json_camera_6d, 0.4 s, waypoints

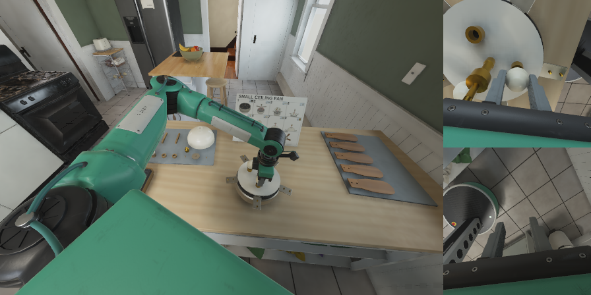R 581 406 126, 1 70 71, 86 36 -37, 38. L 158 131 608, 0 71 71, -17 70 -70, 34. Base. Head 30 45. Camera 678, 0 -71 -71
{"right": {"position": [0.581, 0.406, 0.126], "rotation": [0.515, -0.611, 0.601, 0.857, 0.363, -0.366], "gripper": 0.038}, "left": {"position": [0.158, 0.131, 0.608], "rotation": [0.986, 0.119, -0.115, -0.166, 0.696, -0.699], "gripper": 0.034}, "base": [0.000, 0.000, 0.000], "head": [0.522, 0.786]}

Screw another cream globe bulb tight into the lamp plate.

{"right": {"position": [0.582, 0.406, 0.126], "rotation": [0.515, -0.611, 0.601, 0.857, 0.362, -0.366], "gripper": 0.038}, "left": {"position": [0.159, 0.131, 0.608], "rotation": [0.994, 0.076, -0.079, -0.110, 0.702, -0.704], "gripper": 0.049}, "base": [0.000, 0.000, 0.000], "head": [0.522, 0.786]}
